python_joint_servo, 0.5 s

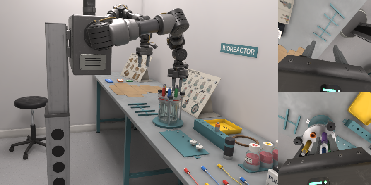R joints 104 -5 -123 76 -60 21 128, 560 -12 210, 0 0 -100, 71 -71 0, 27. L joints 122 43 -121 121 -72 15 97, 455 307 308, 0 0 -100, -92 -39 0, 60. Torso joints 806. Base. Camera -116 -1385 552, 30 92 -24, 95 -30 5
right.servo_j([1.821, -0.093, -2.141, 1.333, -1.043, 0.375, 2.238])
right.gripper.move(0.027)
left.servo_j([2.126, 0.755, -2.105, 2.117, -1.249, 0.269, 1.698])
left.gripper.move(0.060)
torso.move(0.806)
base.move(0.000, 0.000, 0.000)

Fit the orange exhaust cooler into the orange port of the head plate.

right.servo_j([1.914, -0.048, -2.095, 1.368, -1.103, 0.439, 2.214])
left.servo_j([2.126, 0.753, -2.105, 2.115, -1.249, 0.270, 1.698])
